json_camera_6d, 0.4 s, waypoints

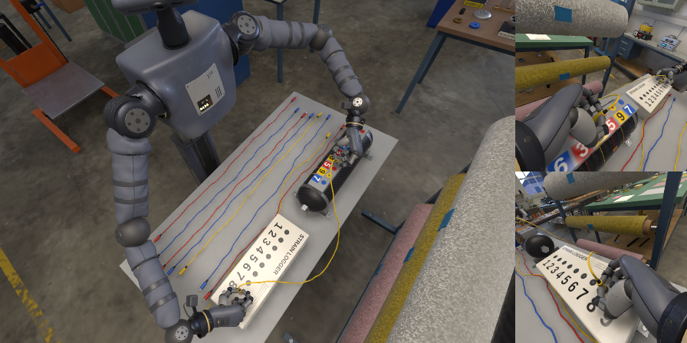R -52 380 827, 27 -30 92, 95 20 -22, 0, tips 17 36 106, 19 57 109, 7 45 63, -10 43 56, -22 41 51. L 282 -31 932, -61 68 41, -48 -73 49, 0, tips 18 -35 106, 19 -56 108, 7 -45 63, -10 -43 57, -22 -42 51. Base. Camera 978, -8 -52 -85
{"right": {"position": [-0.052, 0.380, 0.827], "rotation": [0.121, -0.934, -0.337, 0.955, 0.202, -0.217], "gripper": 0.000, "thumb": [0.017, 0.036, 0.106], "index": [0.019, 0.057, 0.109], "middle": [0.007, 0.045, 0.063], "ring": [-0.010, 0.043, 0.056], "little": [-0.022, 0.041, 0.051]}, "left": {"position": [0.282, -0.031, 0.932], "rotation": [-0.632, -0.104, -0.768, -0.477, -0.729, 0.492], "gripper": 0.000, "thumb": [0.018, -0.035, 0.106], "index": [0.019, -0.056, 0.108], "middle": [0.007, -0.045, 0.063], "ring": [-0.010, -0.043, 0.057], "little": [-0.022, -0.042, 0.051]}, "base": [0.000, 0.000, 0.000]}

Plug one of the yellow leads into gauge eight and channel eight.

{"right": {"position": [-0.054, 0.384, 0.829], "rotation": [0.127, -0.930, -0.345, 0.955, 0.209, -0.211], "gripper": 0.000, "thumb": [0.020, 0.056, 0.095], "index": [0.024, 0.035, 0.089], "middle": [0.007, 0.045, 0.063], "ring": [-0.010, 0.043, 0.056], "little": [-0.022, 0.041, 0.051]}, "left": {"position": [0.285, -0.032, 0.932], "rotation": [-0.618, -0.120, -0.777, -0.477, -0.729, 0.491], "gripper": 0.000, "thumb": [0.021, -0.056, 0.093], "index": [0.024, -0.035, 0.092], "middle": [0.007, -0.045, 0.063], "ring": [-0.011, -0.043, 0.056], "little": [-0.021, -0.042, 0.051]}, "base": [0.000, 0.000, 0.000]}
